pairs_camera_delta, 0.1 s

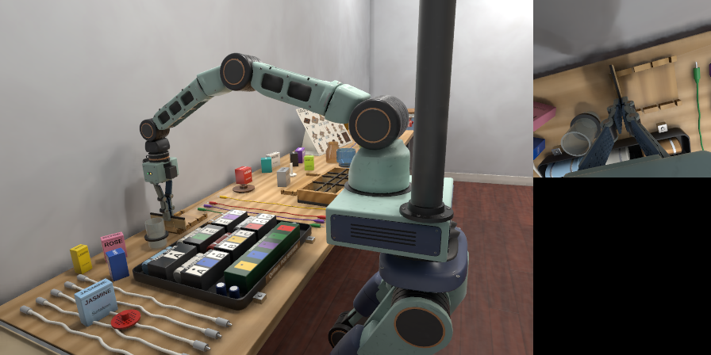R -321 120 1169, 6 96 28, 46 -28 84, 3. Base. Camera 1235, -7 -96 -28

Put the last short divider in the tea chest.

position x=-1 y=-39 z=-11 rotation rx=+0.1 ry=+0.0 rz=+0.0 grip=-3 | base forward=+0 left=+0 turn_left=+0.0
